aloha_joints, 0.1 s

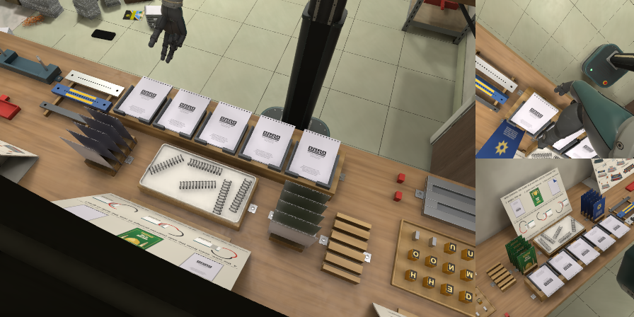R joints 36 98 -94 122 16 -27 -107, 324 -423 146, 88 -1 -48, -47 -6 -88, 96, tips 15 -12 123, 24 105 124, 6 107 125, -10 40 67, -22 39 60. Torso joints 864. Base. Camera 935 83 817, -46 -18 -87, -38 93 1
[0.629, 1.713, -1.646, 2.121, 0.271, -0.474, -1.871, 1.00, 0.015, -0.012, 0.123, 0.024, 0.105, 0.124, 0.006, 0.107, 0.125, -0.010, 0.040, 0.067, -0.022, 0.039, 0.060, 0.864, 0.000, 0.000, 0.000]

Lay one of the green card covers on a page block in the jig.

[0.635, 1.725, -1.625, 2.168, 0.319, -0.512, -1.853, 0.87, 0.015, -0.002, 0.124, 0.024, 0.091, 0.125, 0.006, 0.096, 0.125, -0.011, 0.040, 0.067, -0.021, 0.039, 0.061, 0.865, 0.000, 0.000, 0.000]
